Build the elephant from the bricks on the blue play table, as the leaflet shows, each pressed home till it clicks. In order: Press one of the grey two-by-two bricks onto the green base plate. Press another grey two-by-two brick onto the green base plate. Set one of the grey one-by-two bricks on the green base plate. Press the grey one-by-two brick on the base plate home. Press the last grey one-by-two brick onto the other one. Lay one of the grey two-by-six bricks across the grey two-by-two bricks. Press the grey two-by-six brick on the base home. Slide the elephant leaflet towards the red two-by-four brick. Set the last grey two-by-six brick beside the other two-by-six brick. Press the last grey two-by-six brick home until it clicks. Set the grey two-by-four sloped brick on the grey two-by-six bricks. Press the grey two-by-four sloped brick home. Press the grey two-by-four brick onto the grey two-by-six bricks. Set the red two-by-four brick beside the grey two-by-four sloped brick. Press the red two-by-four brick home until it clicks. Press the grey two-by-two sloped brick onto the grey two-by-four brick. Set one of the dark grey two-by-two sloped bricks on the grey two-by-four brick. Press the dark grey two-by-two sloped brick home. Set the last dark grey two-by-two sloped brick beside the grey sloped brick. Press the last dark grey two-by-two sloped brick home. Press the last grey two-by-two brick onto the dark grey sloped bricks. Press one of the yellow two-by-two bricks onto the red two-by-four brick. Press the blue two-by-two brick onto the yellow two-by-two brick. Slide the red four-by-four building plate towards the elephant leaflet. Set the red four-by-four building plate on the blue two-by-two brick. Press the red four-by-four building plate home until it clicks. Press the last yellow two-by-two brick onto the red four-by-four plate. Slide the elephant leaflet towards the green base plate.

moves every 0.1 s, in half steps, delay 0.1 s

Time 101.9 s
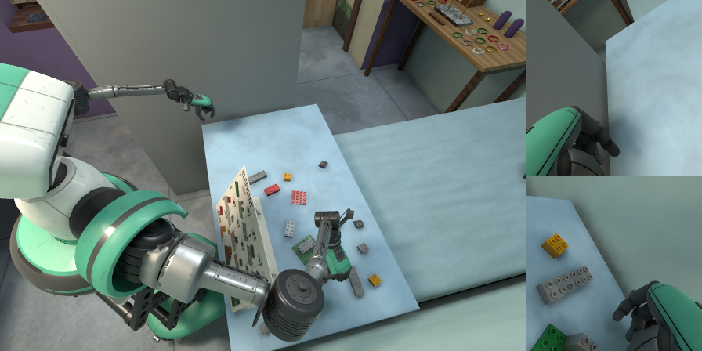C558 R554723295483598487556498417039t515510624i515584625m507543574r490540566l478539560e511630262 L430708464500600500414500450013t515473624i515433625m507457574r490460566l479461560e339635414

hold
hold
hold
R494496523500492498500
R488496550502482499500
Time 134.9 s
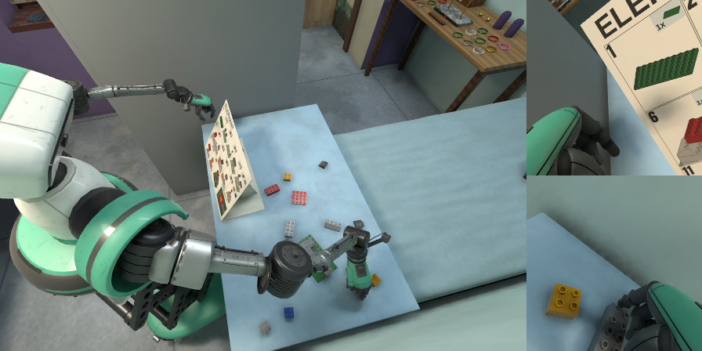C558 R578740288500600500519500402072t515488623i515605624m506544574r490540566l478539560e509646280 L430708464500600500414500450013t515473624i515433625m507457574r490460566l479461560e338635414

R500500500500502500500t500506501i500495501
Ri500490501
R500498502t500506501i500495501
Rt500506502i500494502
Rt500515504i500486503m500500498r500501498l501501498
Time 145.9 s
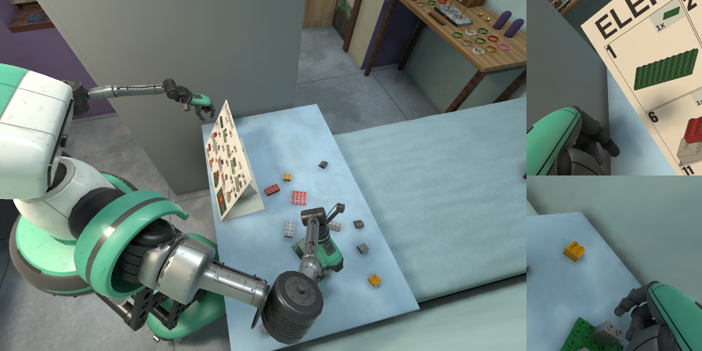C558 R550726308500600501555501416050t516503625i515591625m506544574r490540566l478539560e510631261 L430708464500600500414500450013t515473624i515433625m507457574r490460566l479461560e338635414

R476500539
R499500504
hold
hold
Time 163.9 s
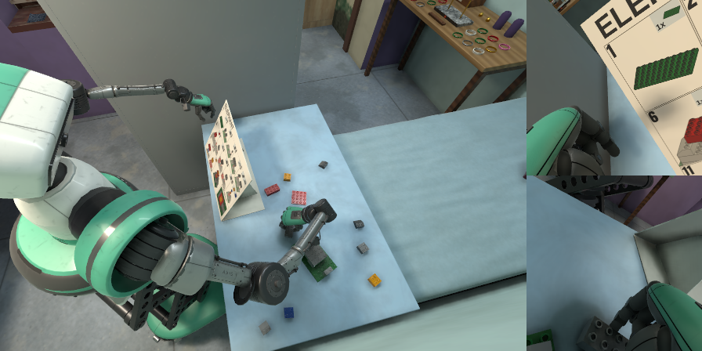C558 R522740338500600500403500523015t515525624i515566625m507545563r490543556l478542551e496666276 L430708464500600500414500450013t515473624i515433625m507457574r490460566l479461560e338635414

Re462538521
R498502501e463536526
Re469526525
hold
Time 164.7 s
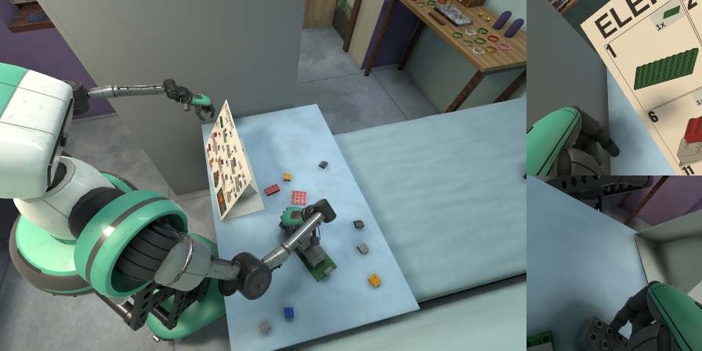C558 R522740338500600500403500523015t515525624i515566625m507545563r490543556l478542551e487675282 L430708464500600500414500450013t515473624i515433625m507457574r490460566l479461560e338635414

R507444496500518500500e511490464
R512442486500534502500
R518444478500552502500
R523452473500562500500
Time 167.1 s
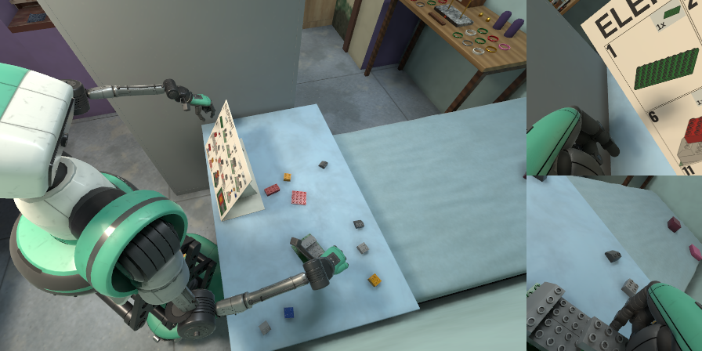C558 R550722301500600501582500558015t514525624i515566625m507545563r490543556l478542551e452685260 L430708464500600500414500450013t515473624i515433625m507457574r490460566l479461560e338635414

hold
hold
R500506502500500500500
R501512502500502500500
R503516503502504499500
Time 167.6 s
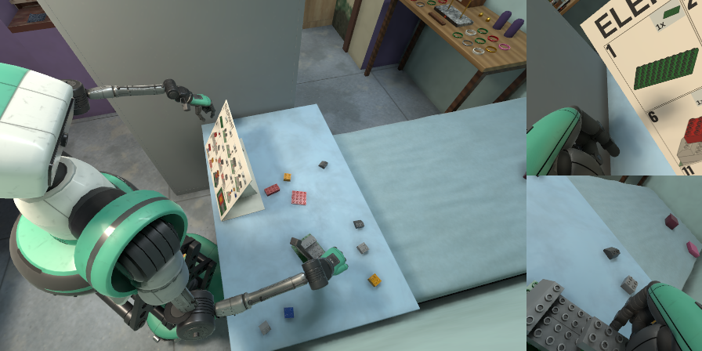C558 R550724301500600501582500557015t514525624i515566625m507545563r490543556l478542551e452685260 L430708464500600500414500450013t515473624i515433625m507457574r490460566l479461560e338635414

R503514503
R501512502
R500508502
R500506500
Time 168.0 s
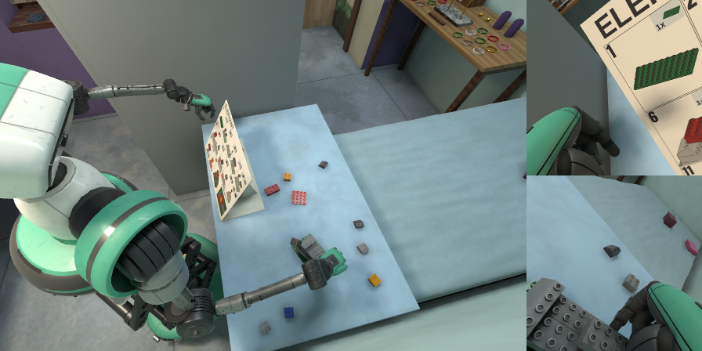C558 R551727302500600502583499555015t514525624i515566625m507545563r490543556l478542551e451686261 L430708464500600500414500450013t515473624i515433625m507457574r490460566l479461560e338635414

R500504500e503496486
R500504500e505492479
R500504500e505492479
Re503494488
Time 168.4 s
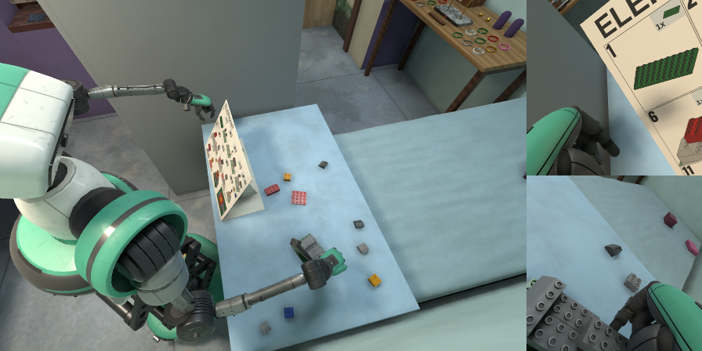C558 R551728302501600502583499555015t514525624i515566625m507545563r490543556l478542551e452685259 L430708464500600500414500450013t515473624i515433625m507457574r490460566l479461560e338635414

hold
hold
R500510500
R500516500
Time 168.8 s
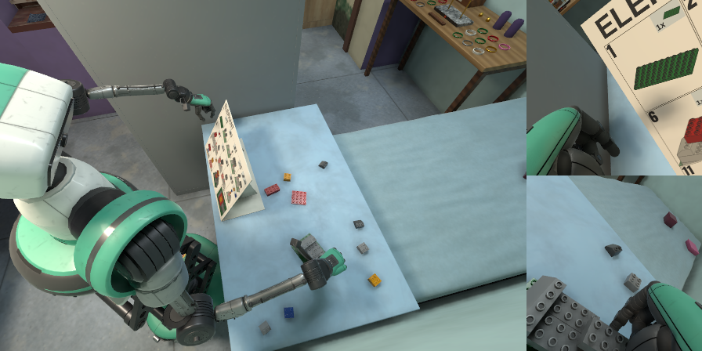C558 R551728302501600502583498555016t514525624i515566625m507545563r490543556l478542551e452684257 L430708464500600500414500450013t515473624i515433625m507457574r490460566l479461560e338635414

R498520501
R498520501
hold
R498516500
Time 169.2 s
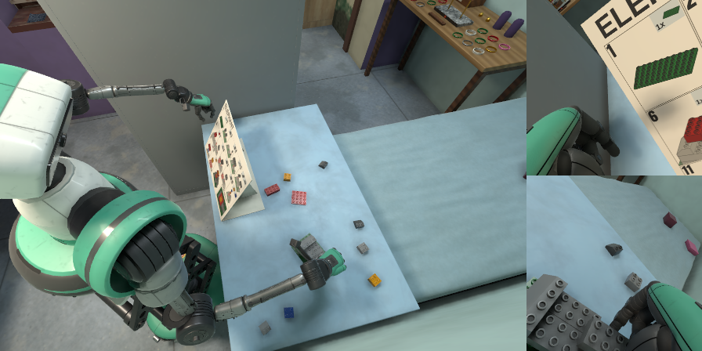C558 R551729302501600502583498555016t514525624i515565625m507545563r490543556l478542551e452684258 L430708464500600500414500450013t515473624i515433625m507457574r490460566l479461560e338635414

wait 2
R498510500t502512497i502489497
R500506502500500500500t500501500i500499500
R500504502t500499500i500501500
R500502502t500499500i500502500
R500500500t500499500i500502500
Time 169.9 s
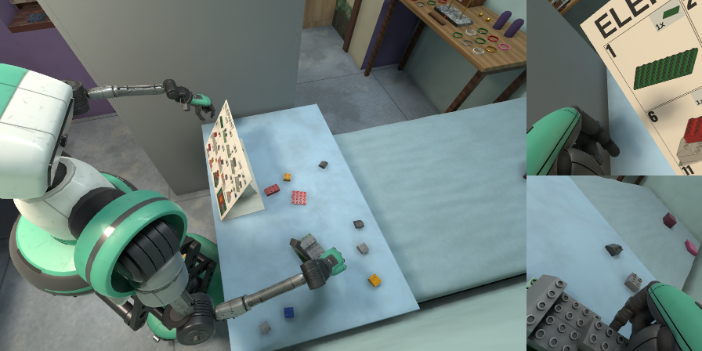C558 R551729302501600502583498555018t514523624i515566625m507545563r490543556l478542551e452684258 L430708464500600500414500450013t515473624i515433625m507457574r490460566l479461560e338635414

R500494500t500498500i500502500
R500474498t501492500i500509500m500499504r500498504l500498503
R500454498t501487500i500515500m500498507l500499503
R500444500t501483500i500519500m500498507r500498507l501498506
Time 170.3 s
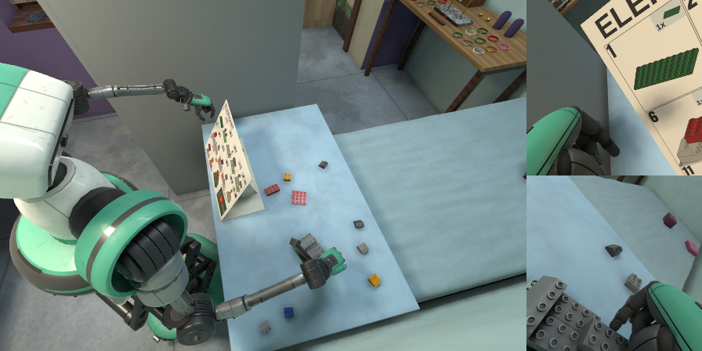C558 R551727302501600502583498555023t514520624i515570625m507545563r490543556l478542551e452684257 L430708464500600500414500450013t515473624i515433625m507457574r490460566l479461560e338635414

R500450502t500482500i500519500m500499507r500500504l501499504
R500470500t500483500i500515501r500500503l500500503
Ri500511500m500500503r500500502l500500502
Ri500506500m500500502r500500502
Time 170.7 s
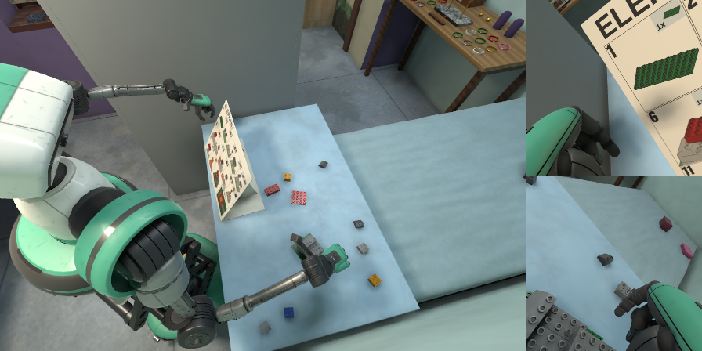C558 R551718302501600502583498555055t515499624i515594625m507543572r490541562l478540557e453683256 L430708464500600500414500450013t515473624i515433625m507457574r490460566l479461560e338635414

Rr500500502
R500498500r500500502l501500501
L500498500
R500496500r500499501e504512501 Le495506503
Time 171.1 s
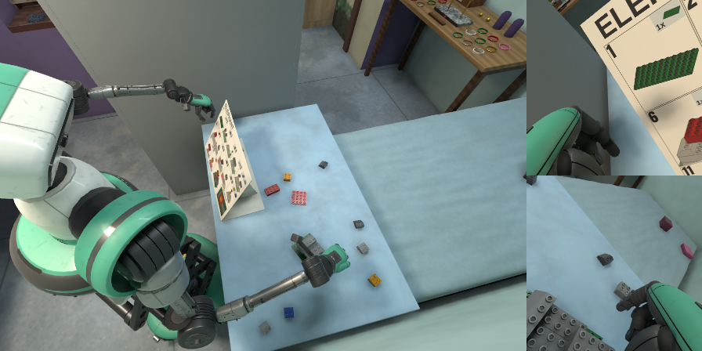C558 R551718302501600502583498555063t515493624i515600625m507543574r490541565l478540558e454683256 L430708464500600500414500450013t515473624i515433625m507457574r490460566l479461560e338635414

Rl500499501e506520501 L500496500e491512504
Re509528498 Le488520505
R501496502e509528496 Le488518507
Re511532497 Le488524507
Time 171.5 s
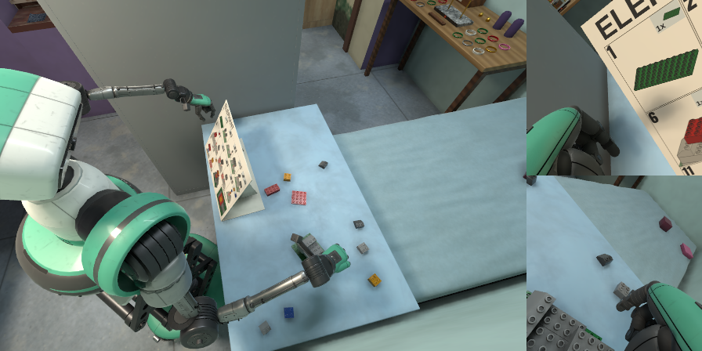C558 R551717302501600502583498555063t515493624i515600625m507543574r490540566l478539559e454687256 L430708464500600500414500450013t515473624i515433625m507457574r490460566l479461560e337637415

Re513536497 Le487526509
Re515538498 Le487528509
Re515538498 Le487528509
Re515536498 Le489528510
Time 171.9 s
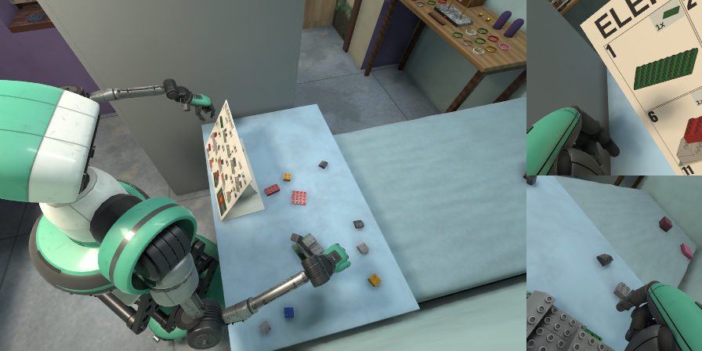C558 R551718302501600502583498555063t515493624i515600625m507543574r490540566l478539560e457694255 L430708464500600500414500450013t515473624i515433625m507457574r490460566l479461560e335643416

Re515532499 L500498500e490528508
Re515528499 L500500500e492524506
R502500500e512524501 Le494520507
R500502498e510518500 L500502500e497516505
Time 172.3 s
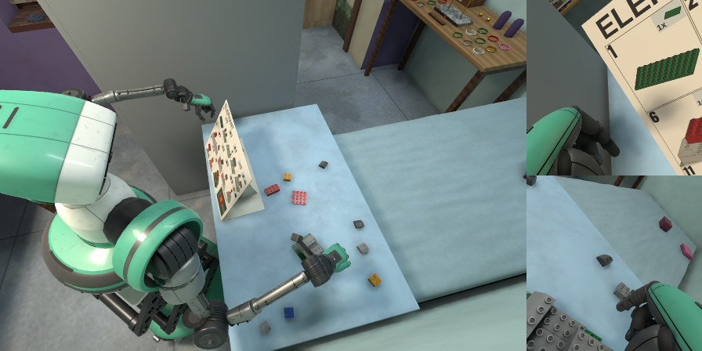C558 R551717302501600502583498555063t515493624i515600625m507543574r490540566l478539560e459701255 L430708464500600501414500450013t515473624i515433625m507457574r490460566l479461560e333648418

Re506512499 Le497510503
R500500500
hold
hold
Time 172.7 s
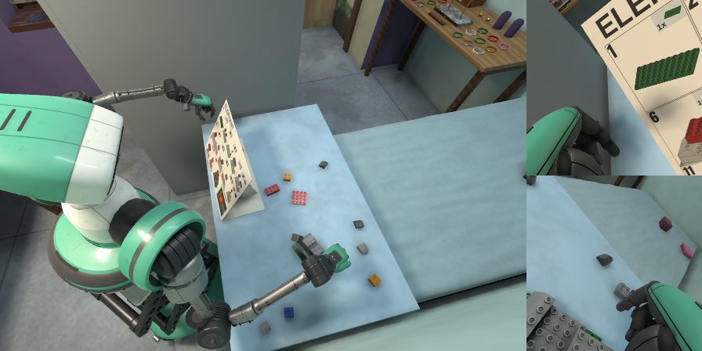C558 R551718302501600502583498555063t515493624i515600625m507543574r490540566l478539560e461704255 L430708464500600500414500450013t515473624i515433625m507457574r490460566l479461560e332650419

hold
R498502501500498500500
R493498511500488500500
R486494523498476500500
R478488540498460500500
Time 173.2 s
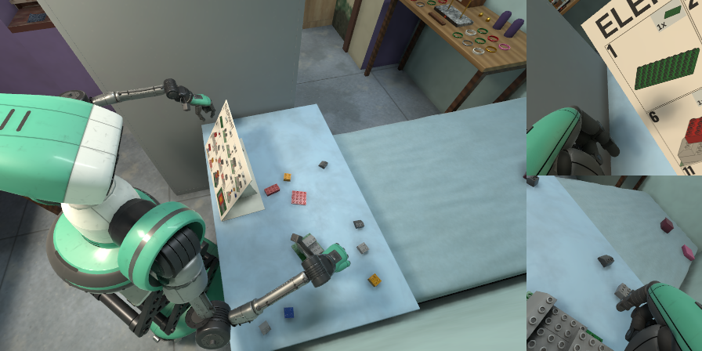C558 R550718303501600502582498558063t515493624i515600625m507543574r490540566l478539560e461703254 L430708464500600500414500450013t515473624i515433625m507457574r490460566l479461560e332650419

R470486554499446498500
R466482562499436498500
R463482565499432498500
R463480567499430496500
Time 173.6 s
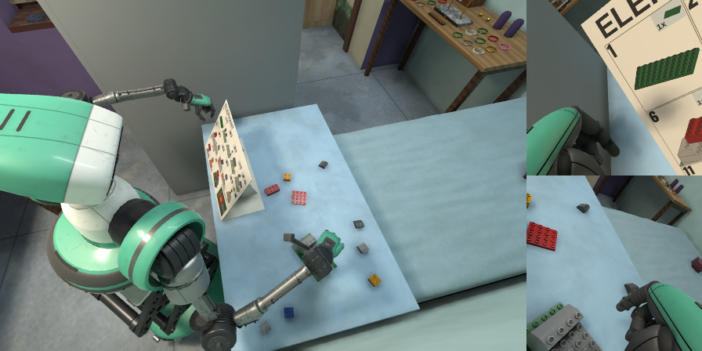C558 R545715313503600500557498582063t515493624i515600625m507543574r490540566l478539560e466701252 L430708464500600500414500450013t515473624i515433625m507457574r490460566l479461560e332650419

R462480569499430496500
R460482569499430496500
R460484569501430496500
R461488567501430496500
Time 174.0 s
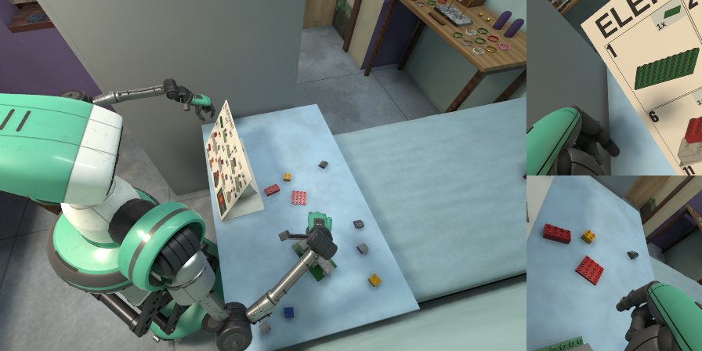C558 R537711327506600500511499599063t515493624i515600625m507543574r490540566l478539560e476696253 L430708464500600500414500450013t515473624i515433625m507457574r490460566l479461560e332650419

R463492567503430497500
R462500569503432497500
R462506569503432497500e550484547
R461512567503430497500
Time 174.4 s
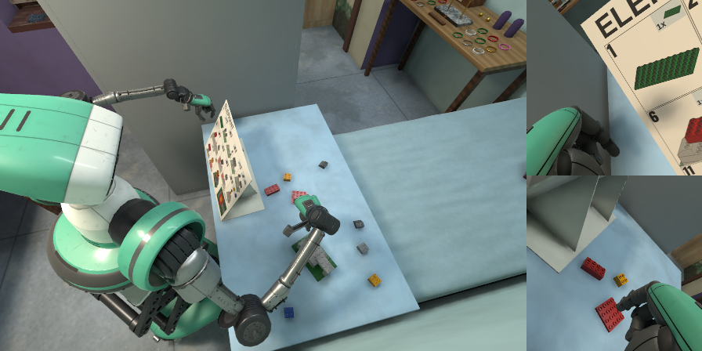C558 R529710341508600504462499593063t515493624i515600625m507543574r490540566l478539560e488691258 L430708464500600500414500450013t515473624i515433625m507457574r490460566l479461560e332650419

R461518565505430497500
R464526563505430497500
R464532563507432498500
R466534562506432499500
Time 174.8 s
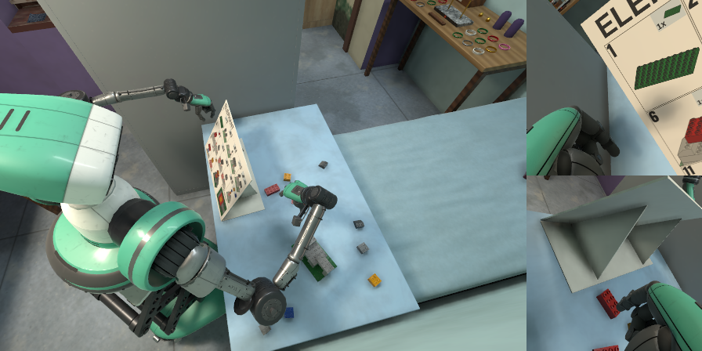C558 R522713355507599510422500563063t515493624i515600625m507543574r490540566l478539560e498689270 L430708464500600500414500450013t515473624i515433625m507457574r490460566l479461560e332650419

R464534561506430499500
R464534561507430498500e518490587
R464536561507430498500e519478583
R467536560506432499500e521468583
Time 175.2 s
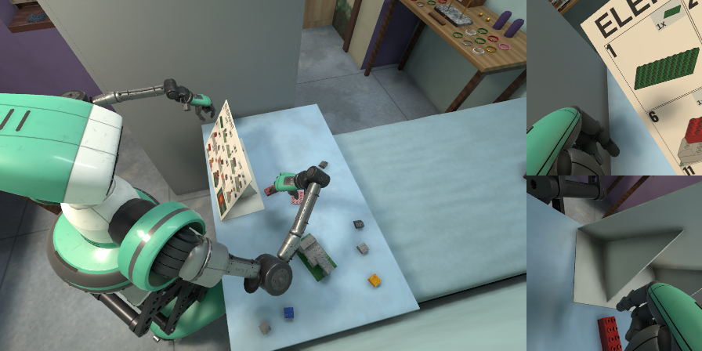C558 R516720366503599515403499525063t515493624i515600625m507543574r490540566l478539560e502688287 L430708464500600500414500450013t515473624i515433625m507457574r490460566l479461560e332650419

R467534558506434501500e511470587
R473532549504440499500e505472581
R477530542504450499500e494480573
R483530529504464501500e489490555
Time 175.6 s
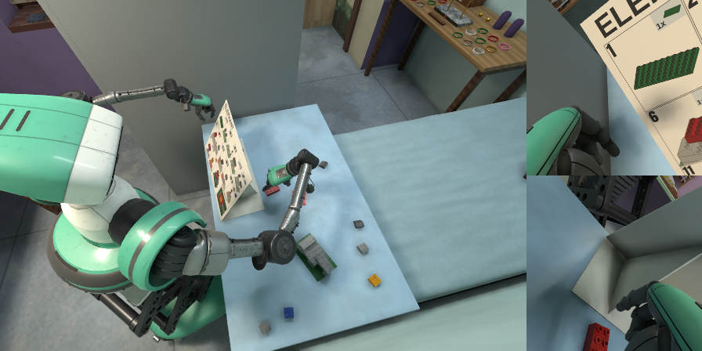C558 R509728379494598518404499472063t515493624i515600625m507543574r490540566l478539560e505682305 L430709464500600500414500450013t515473624i515433625m507457574r490460566l479461560e332650419

R487528519504478501500
R494516509
hold
R500500500500500500500
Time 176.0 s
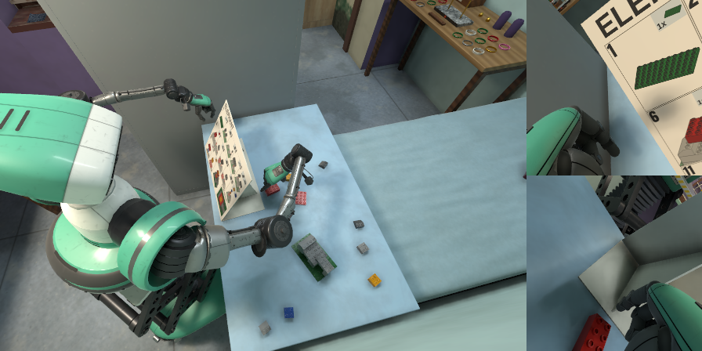C558 R506733384490598519411500455063t515493624i515600625m507543574r490540566l478539560e503681313 L430708464500600500414500450013t515473624i515433625m507457574r490460566l479461560e332650419

hold
hold
R499512498t500504500i500497500
R497526495t500509500i500492500
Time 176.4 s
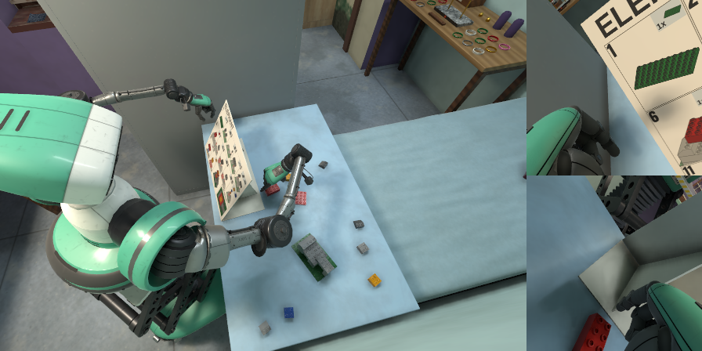C558 R506733384490598519411500455063t515493624i515600625m507543574r490540566l478539560e503681313 L430708464500600500414500450013t515473624i515433625m507457574r490460566l479461560e332650419

R495534495t500513500i500488500
R497528497t500512500i500489500
R499520498t500512500i500489500
R500510500t500504500i500497500
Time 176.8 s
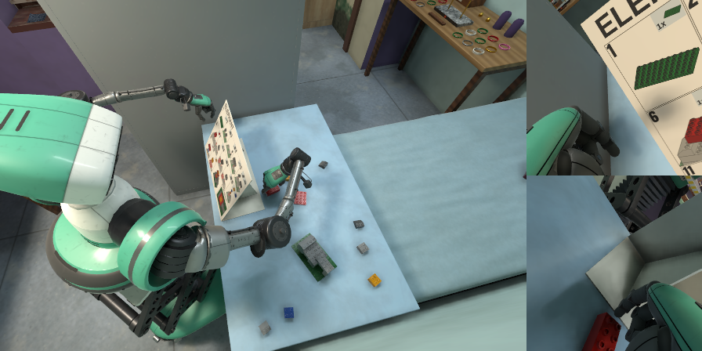C558 R505739383490598519411500455045t515505624i515588626m507543574r490540566l478539560e502682313 L430708464500600500414500450013t515473624i515433625m507457574r490460566l479461560e332650419

R500504500t501511500i501491500m500500498r500500498l501501498
Rt502519498i502482498m500500497r500500497
Rt501524497i502477497m500500497l501501497
Rm500500497r500500497
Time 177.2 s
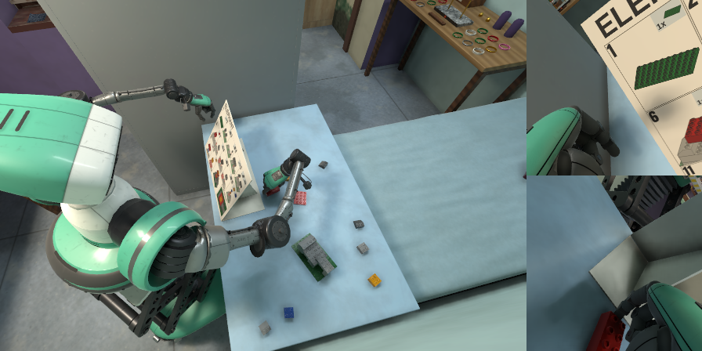C558 R505740383490598519411500455038t515510624i515584626m507543573r490540564l479540558e501682313 L430708464500600500414500450013t515473624i515433625m507457574r490460566l479461560e332650419

Rt501524496i502476496m500500497r500500497l500500498
Rt502524496m500500497l500500498
Ri502476497m500500497r500500497l500500498
Rm500500497l500501498
hold
Rm500500497r500501497l500501498
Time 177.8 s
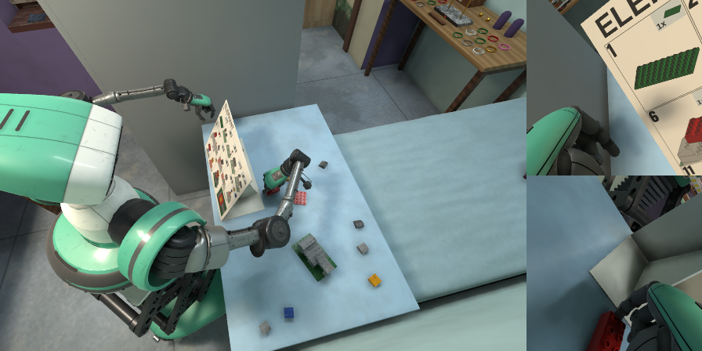C558 R505740383490598519411500455038t515511624i515583625m507543567r490540560l479540554e501682313 L430708464500600500414500450013t515473624i515433625m507457574r490460566l479461560e332650419

hold
hold
R500472500m500501498r500501499l500501498 L509468496500502500500
R500446502500502498500 L521434491502504500500
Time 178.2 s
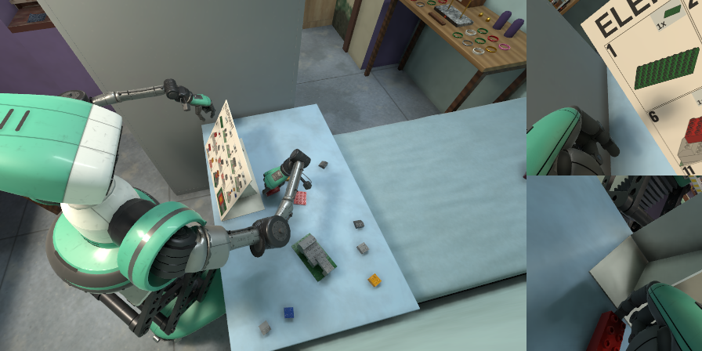C558 R505740383490598519411500455038t515511624i514584625m507543564r490541557l478541552e501682313 L430708464500600500414500450013t515473624i515433625m507457574r490460566l479461560e332650419

R504436509499516494500 L530400487504506499500
R506448518500534490500m500501500r500502499 L533390483504506499500
R508464527501554488500 L535376484504506499500
R513476532501566486500 L533374483504504501500e529454509
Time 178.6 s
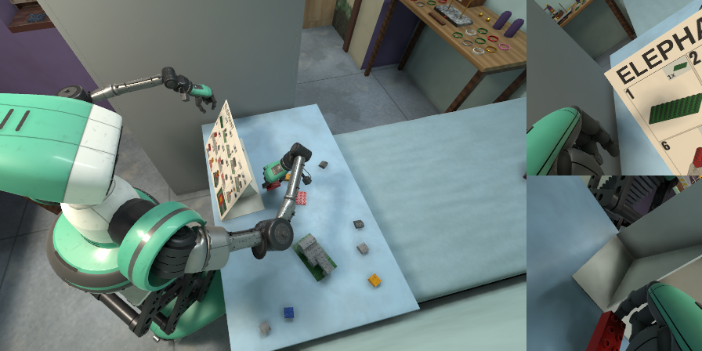C558 R506730385496598519406503465038t515511624i514584625m507544563r490542556l478542551e504681311 L435691462501600503412502453013t515473624i515433625m507457574r490460566l479461560e334645420

R517480533503570488500 L531372483504504501500e528448505
R521480530506572491500 L528372480504504499500
R528478528510572494500 L526368478505504497500
R531486524511572499500 L521372474504504499500
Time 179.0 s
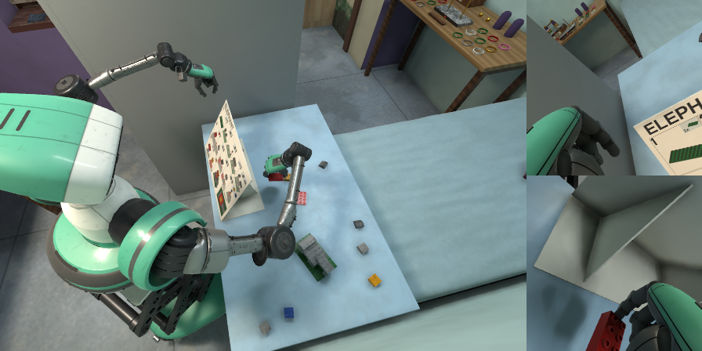C558 R510725392514597519402512513038t515511624i514584625m507545563r490543556l478542550e505682305 L441665459501600506410503456013t515473624i515433625m507457574r490460566l479461560e340636421

R535486523514572501500 L515370473505504497500e526446496
R540486520516572504500 L506380468503502495500
R544484513517570506500e503506455 L480418464502496492500
R547484510520568509500 L456460460499492489500
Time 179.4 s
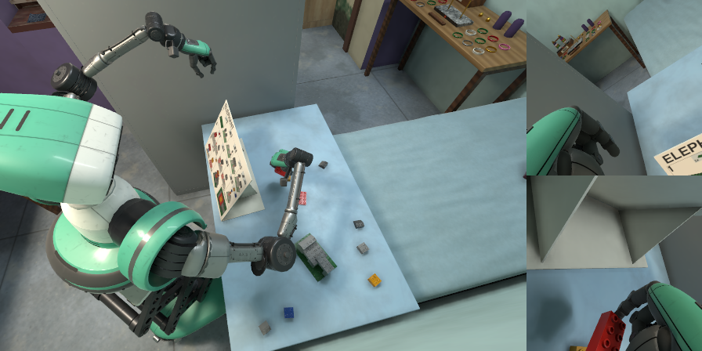C558 R518722397523596517421508561038t515511624i514584625m507545563r490543556l478542550e505684297 L445639453504600509410507458013t515473624i515433625m507457574r490460566l479461560e345626420

R546484505522562510500 L448502471496492491500
R543486502520556509500 L457520483496494493500
R537488499518544509500 L477522494
R530492497515532506500 L492510498
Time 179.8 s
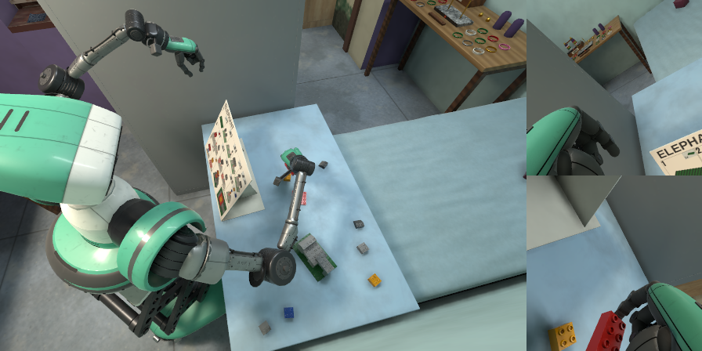C558 R527718398525595521455493589038t515511624i514584625m507545563r490543556l478542550e504685289 L436636447510599508412512453013t515473624i515433625m507457574r490460566l479461560e335627419

R517496498508516502500
R506498499502506500500t500524497 L500500500
R500498500
hold
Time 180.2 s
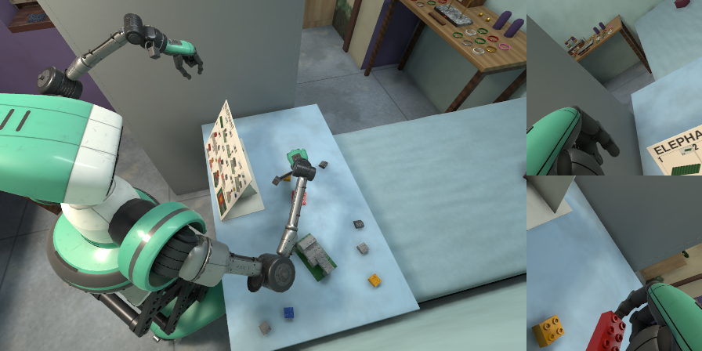C558 R531717398525594523469485594038t515511624i514584625m507545563r490543556l478542550e503686286 L435637447510599507413512453013t515473624i515433625m507457574r490460566l479461560e333628419

hold
B499504493
B497511479
B494520463
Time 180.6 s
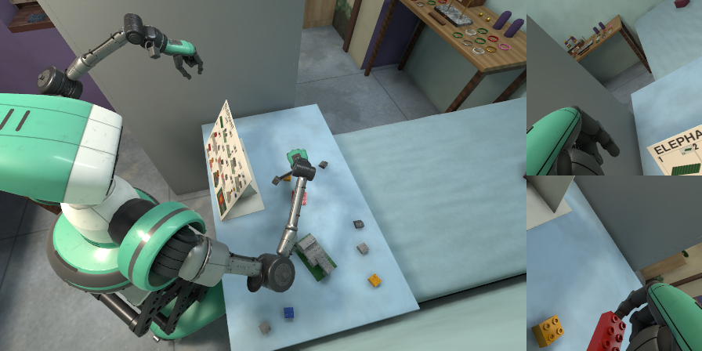C558 R531717398525594523469485594038t514511624i514584625m507545563r490543556l478542550e503686286 L435638447510599507413512453013t515473624i515433625m507457574r490460566l479461560e333628419

B492527450
B491533439
B491537431
B490540425
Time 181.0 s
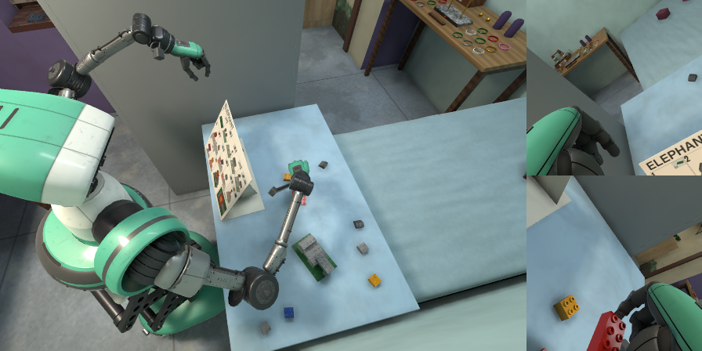C558 R532717381528594519482485597038t514511624i514584625m507545563r490543556l478542550e489686274 L443637443511599506407512465013t515473624i515433625m507457574r490460566l479461560e339628429

B490541423
B490541423
B490539428
Rt503524496 B491534436
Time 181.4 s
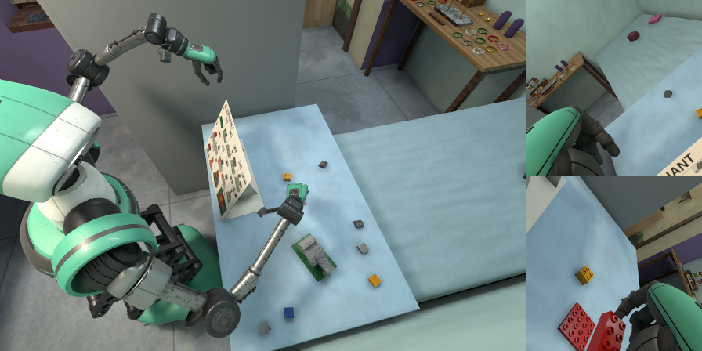C558 R528717355532594513503485599038t514511624i514584625m507545563r490543556l478542550e463686260 L455638435512599503402512486013t515473624i515433625m507457574r490460566l479461560e350628444

B492528447
B494521460
B496513475
B499505490
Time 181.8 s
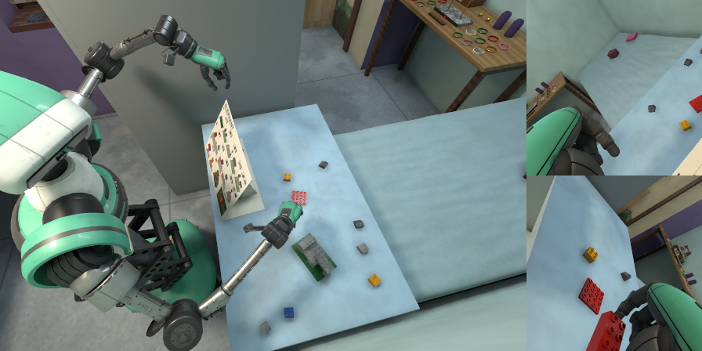C558 R522717339534594508517485597038t515511624i514584625m507545563r490543556l478542550e443686254 L461638428512599502401512501013t515473624i515433625m507457574r490460566l479461560e360628453

hold
hold
hold
hold
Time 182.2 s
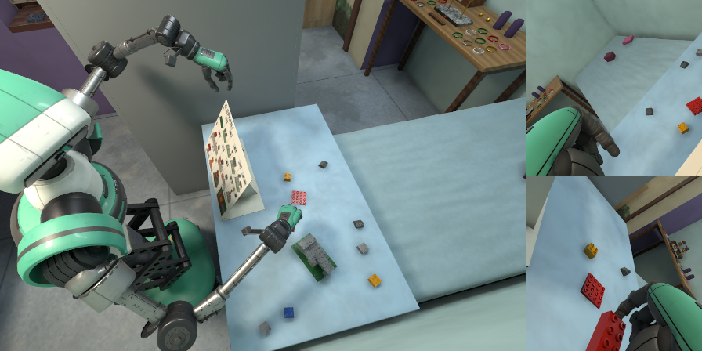C558 R521717335534594507520485597038t515511624i514584625m507545563r490543556l478542550e440686253 L463638426512599501401512504013t515473624i515433625m507457574r490460566l479461560e361628453

R500496500500502500500
R510492491499512502500
R523484479497524505500
R541478461494538508500
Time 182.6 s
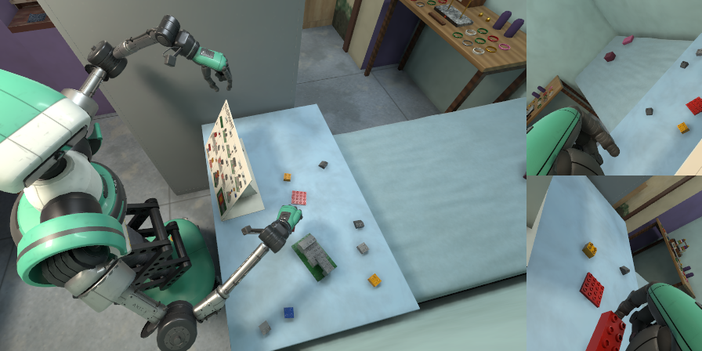C558 R522717335533594506523486596038t515511624i514584625m507545563r490543556l478542550e441686253 L463638426512599501401512503013t515473624i515433625m507457574r490460566l479461560e361628454

R554478449493552511500t500523496
R562492442493562512500
R563512439495566512500
R559528445497560511500
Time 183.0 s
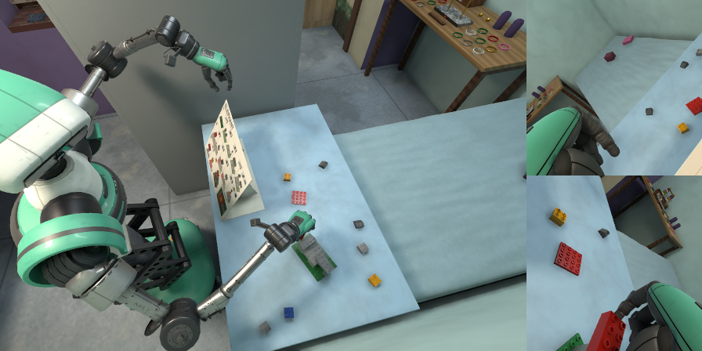C558 R530713326527596494550491586038t515511624i514584625m507545563r490543556l478542550e444684255 L463638426512599501401512503013t515473624i515433625m507457574r490460566l479461560e361628454

R548536457497550511500
R529538471498534507500
R514532483499520502500
R505520494
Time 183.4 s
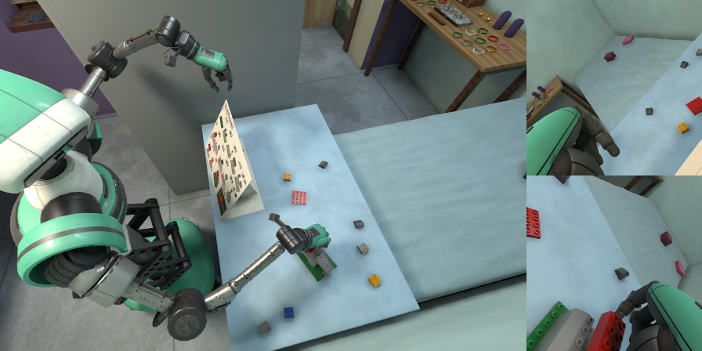C558 R541720315514598484581498559038t514511624i514584625m507545563r490543556l478542550e446685261 L463638426512599501401512503013t515473624i515433625m507457574r490460566l479461560e361628454

R502508499
hold
hold
R498508501
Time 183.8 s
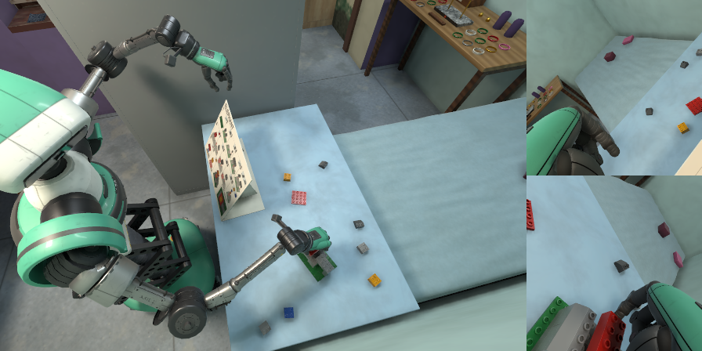C558 R542722314513598483583498556038t514511624i514584625m507545563r490543556l478542550e446685262 L463638426512599501401512503013t515473624i515433625m507457574r490460566l479461560e361628454

R496516499
R496520499502500501500
R496518499
R496514501t503524497
